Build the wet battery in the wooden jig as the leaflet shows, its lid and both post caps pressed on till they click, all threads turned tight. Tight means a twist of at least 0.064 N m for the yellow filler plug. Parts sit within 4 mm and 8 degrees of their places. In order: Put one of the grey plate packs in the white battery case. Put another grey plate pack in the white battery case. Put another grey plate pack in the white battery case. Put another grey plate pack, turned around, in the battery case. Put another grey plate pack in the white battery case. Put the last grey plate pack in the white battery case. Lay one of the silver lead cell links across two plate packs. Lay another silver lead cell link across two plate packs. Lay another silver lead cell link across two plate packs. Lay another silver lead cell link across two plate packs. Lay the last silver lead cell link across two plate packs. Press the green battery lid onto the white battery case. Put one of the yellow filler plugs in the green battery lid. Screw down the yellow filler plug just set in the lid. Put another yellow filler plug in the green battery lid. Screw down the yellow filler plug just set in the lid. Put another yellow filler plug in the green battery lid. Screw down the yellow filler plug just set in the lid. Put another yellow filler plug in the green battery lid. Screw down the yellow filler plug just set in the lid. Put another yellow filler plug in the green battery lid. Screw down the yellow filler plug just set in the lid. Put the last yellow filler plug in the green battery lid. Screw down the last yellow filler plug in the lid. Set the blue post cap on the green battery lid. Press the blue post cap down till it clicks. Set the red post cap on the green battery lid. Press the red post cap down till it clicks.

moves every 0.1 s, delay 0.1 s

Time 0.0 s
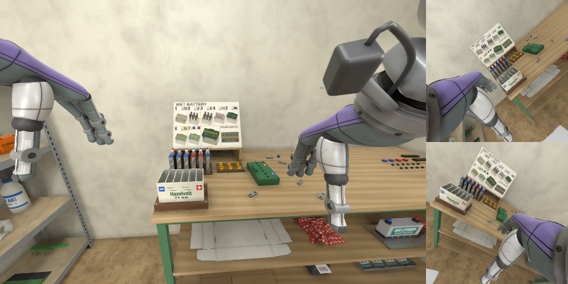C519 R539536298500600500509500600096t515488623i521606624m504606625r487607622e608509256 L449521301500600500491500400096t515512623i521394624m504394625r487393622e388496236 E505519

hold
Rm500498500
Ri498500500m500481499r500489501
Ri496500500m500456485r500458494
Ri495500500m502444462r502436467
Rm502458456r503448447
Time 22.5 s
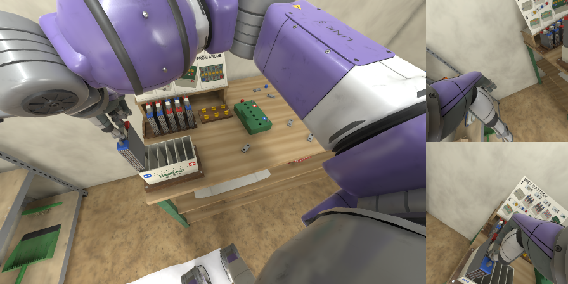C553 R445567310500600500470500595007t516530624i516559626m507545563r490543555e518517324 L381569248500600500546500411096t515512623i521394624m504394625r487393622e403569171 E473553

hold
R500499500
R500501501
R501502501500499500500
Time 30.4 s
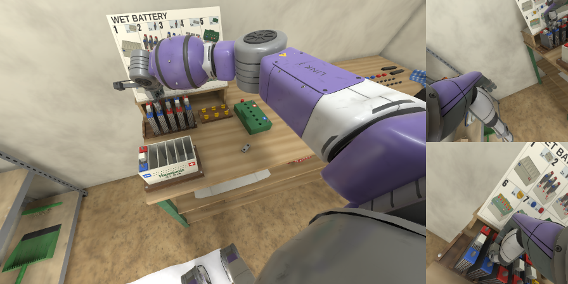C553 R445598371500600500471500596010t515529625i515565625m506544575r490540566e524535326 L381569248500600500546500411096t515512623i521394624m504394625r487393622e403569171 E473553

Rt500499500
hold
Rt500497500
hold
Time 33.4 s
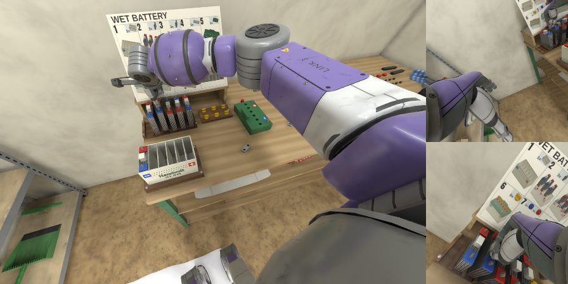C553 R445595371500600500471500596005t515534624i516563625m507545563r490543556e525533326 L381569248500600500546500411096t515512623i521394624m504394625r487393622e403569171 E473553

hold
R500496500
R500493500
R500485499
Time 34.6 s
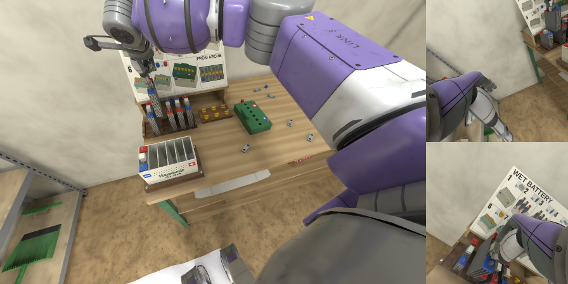C553 R446569367500600501471500596005t515534624i516563625m507545563r490543556e528521327 L381569248500600500546500411096t515512623i521394624m504394625r487393622e403569171 E473553

R508480469e512487501
R510486460e513489501
R511487454e512489500
R513492449e511492500
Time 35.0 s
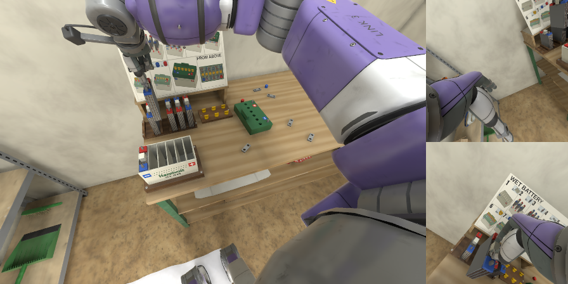C553 R450562352500600501471499596005t515534624i516563625m507545563r490543556e533516327 L381569248500600500546500411096t515512623i521394624m504394625r487393622e403569171 E473553

R513495447e507492499
R513499447e503493499
R513500448e499494499
R512504453e495498499
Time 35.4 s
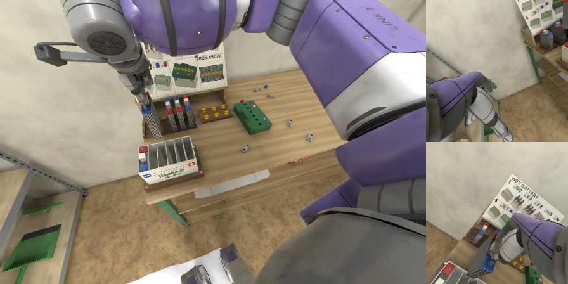C553 R455562330500600501471499596005t515534624i516563625m507545563r490543556e536513327 L380569248500600500546500411096t515512623i521394624m504394625r487393622e403569171 E473553

R509505461e493499499
R506508472e492500499
R504510482
R502507490
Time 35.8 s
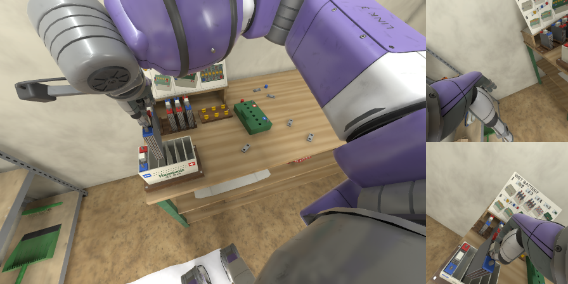C553 R459565316500600501471499596005t515534624i516563625m507545563r490543556e533513327 L381569248500600500546500411096t515512623i521394624m504394625r487393622e403569171 E473553

R501503496
hold
hold
R500498500
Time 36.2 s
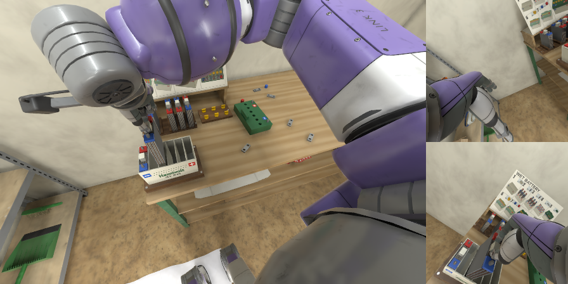C553 R459567314500600500471500596005t515534624i516563625m507545563r490543556e532514327 L381569248500600500546500411096t515512623i521394624m504394625r487393622e403569171 E473553

hold
hold
hold
hold
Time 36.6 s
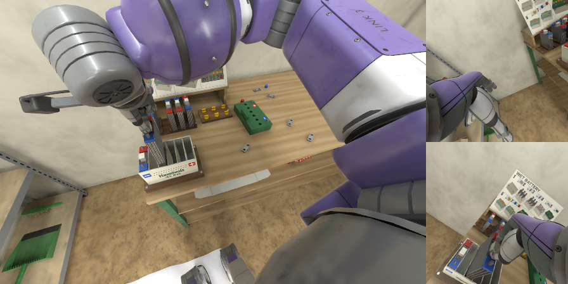C553 R459567314500600500471500596005t515534624i516563625m507545563r490543556e532514327 L381569248500600500546500411096t515512623i521394624m504394625r487393622e403569171 E473553

R500499500
R501501500500501500500
R501503501500502500500
R501504501500502500500
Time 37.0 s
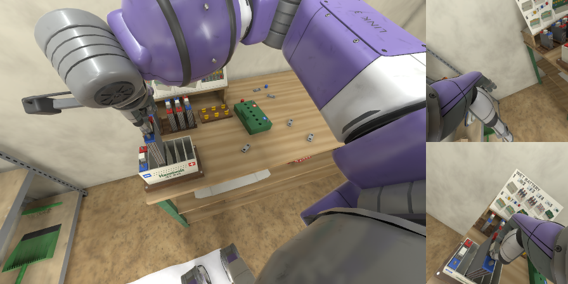C553 R459568314500600500472500596005t515534624i516563625m507545563r490543556e532514327 L381569248500600500546500411096t515512623i521394624m504394625r487393622e403569171 E473553

R501503501500502500500t503519493r500501500
R501503500
R501504500
R500504500
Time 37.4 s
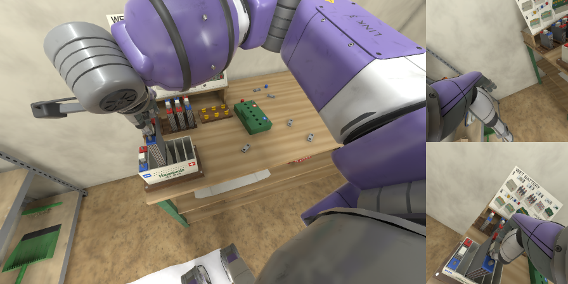C553 R460571314500600500474500597006t516534624i516563625m507545563r490543556e532516327 L381569248500600500546500411096t515512623i521394624m504394625r487393622e403569171 E473553

R500503500
R500503500
hold
hold
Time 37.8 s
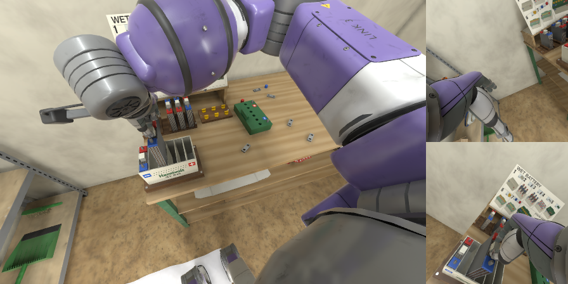C553 R460573315500600500474500596006t516534624i516563625m507545563r490543556e532517327 L381569248500600500546500411096t515512623i521394624m504394625r487393622e403569171 E473553

hold
R500506499
R500515499
R500528498e496515501
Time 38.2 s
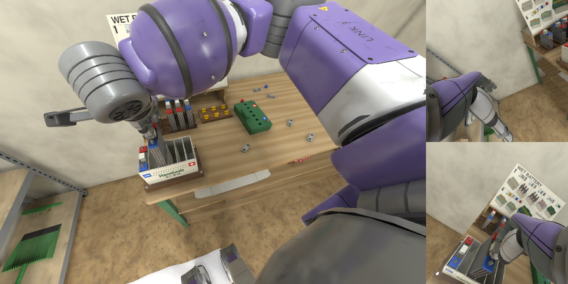C553 R460575314500600500474500597006t516534624i516563625m507545563r490543556e532518328 L381569248500600500546500411096t515512623i521394624m504394625r487393622e403569171 E473553

R500536497e495519501
R500541497e494523500
R500538497e495522499
R500529498e497517499
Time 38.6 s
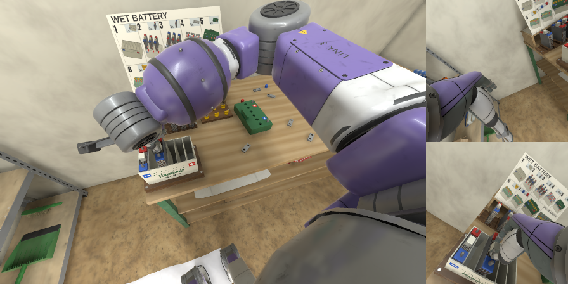C553 R460591313501600500474500596006t515534624i516563625m507545563r490543556e530526328 L381569248500600500546500411096t515512623i521394624m504394625r487393622e403569171 E473553

R500516499e498510499
R500507499e499504500
Re500501500
hold
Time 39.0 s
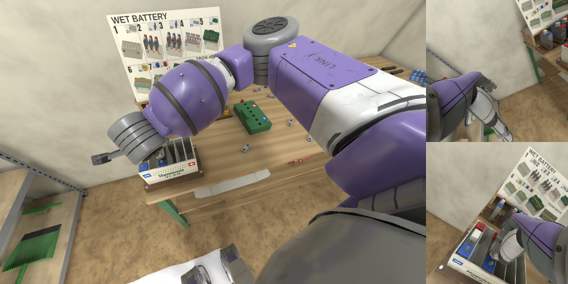C553 R459597313500600501474499597005t515534623i516563625m507545563r490543556e528531328 L380569248500600500546500411096t515512623i521394624m504394625r487393622e403569171 E473553

hold
R500498500500500500500
hold
hold
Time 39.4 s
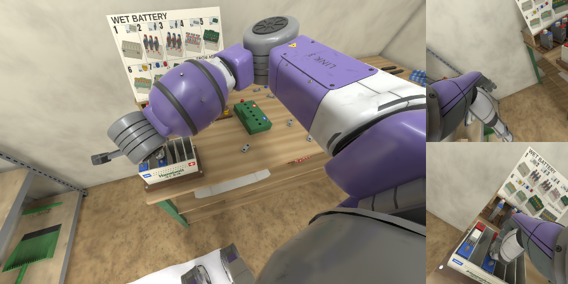C553 R459597313500600501474499597006t515533624i516563625m507545563r490543556e528531328 L380569248500600500546500411096t515512623i521394624m504394625r487393622e403569171 E473553

hold
hold
R500498500
hold
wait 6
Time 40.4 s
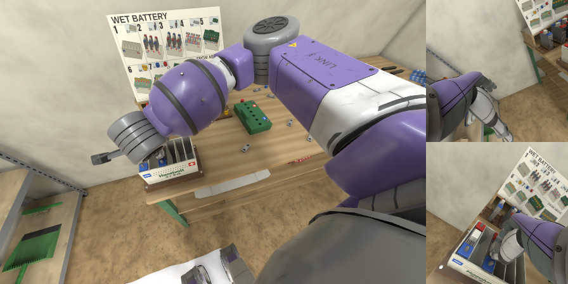C553 R459597313500600501474499597006t515533624i516563625m507545563r490543556e529531328 L380569248500600500546500411096t515512623i521394624m504394625r487393622e403569171 E473553

R500500500t502517494i502483494
Rt501507498i501493498
Rt500499500i500501500
Rt500499500
Rt500498500i500502500
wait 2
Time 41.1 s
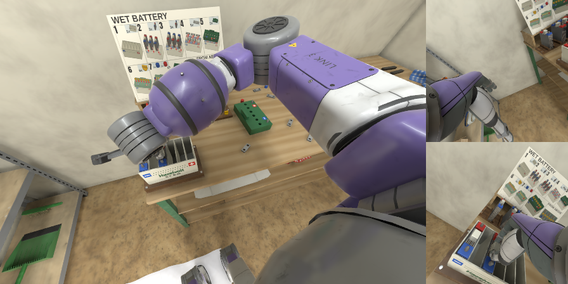C553 R459597313500600501474499597009t515531624i515565625m507545563r490543556e529531328 L380569248500600500546500411096t515512623i521394624m504394625r487393622e403569171 E473553

R500499500
R501497500i500499500
R501490501
R501483503m500500501
R502481507r500499501
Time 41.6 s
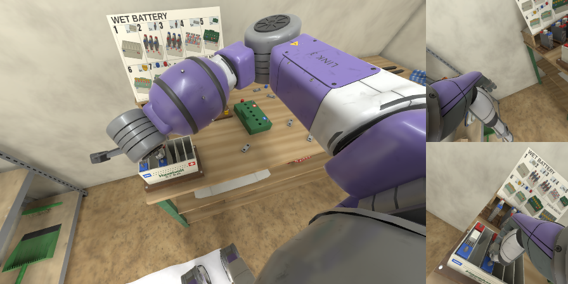C553 R460595314500600501474499596010t515531624i516565626m507545563r490543556e529530328 L381569248500600500546500411096t515512623i521394624m504394625r487393622e403569171 E473553

R503483513t500499500m500498504r500498505
R505488524t500498501m500499503r500497506
R506493535m500499507r500498507e523492503
R508496544499499500500m500500505r500499505e528493503
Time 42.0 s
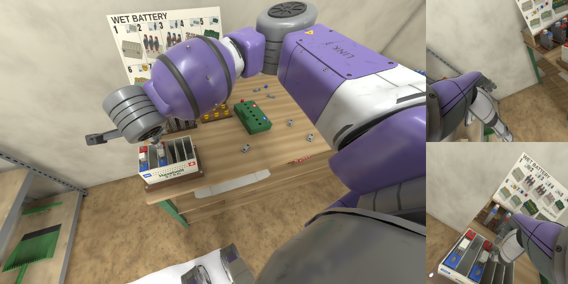C553 R461588320500600501474499597010t515530624i516565625m507544566r490541560e534526329 L381569248500600500546500411096t515512623i521394624m504394625r487393622e403569171 E473553

R510498550i499500500r500500504e528497502
R512500555500499500500m499500502e527499501
R511499554m499500502e521500500
R511500555e517501499
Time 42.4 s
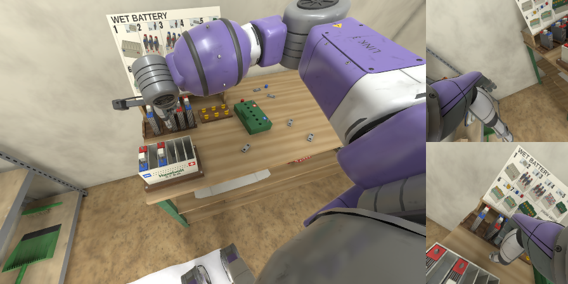C553 R465587340500600499473501596011t515528625i515565626m507543571r490540565e545524329 L381569248500600500546500411096t515512623i521394624m504394625r487393622e403569171 E473553

R511500554m500500502e512502499
R511501555501499500500m500500502e509502499
R510504552e504504500
R509506544e500505500
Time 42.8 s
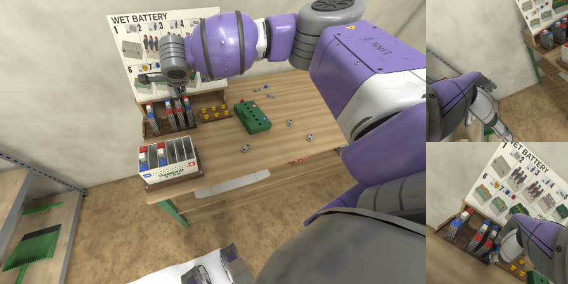C553 R470587364500600500472500596011t515528625i515565626m506543573r490540566e551525329 L380569248500600500546500411096t515512623i521394624m504394625r487393622e403569171 E473553

R507510533e499507500
R503510520
R501510510
R500505503
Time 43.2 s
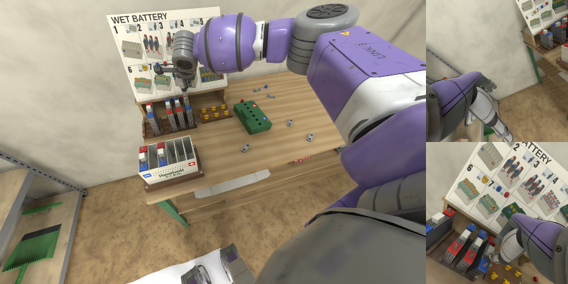C553 R473591379500600500471500596011t515529625i515565626m506543574r490540566e550528329 L381569248500600500546500411096t515512623i521394624m504394625r487393622e403569171 E473553

hold
R500500499500499500500
hold
R500500500
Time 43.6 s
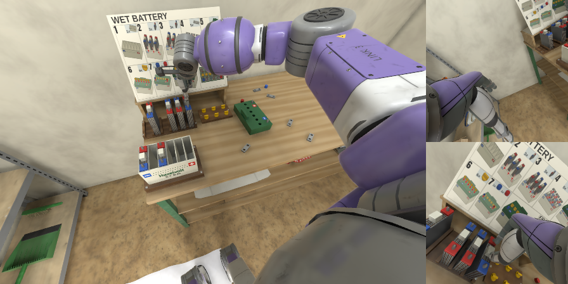C553 R473592379500600500471500596011t515529625i515565626m506543574r490540566e550528329 L380569248500600500546500411096t515512623i521394624m504394625r487393622e403569171 E473553

hold
hold
R500506500
R500512501
R499515501
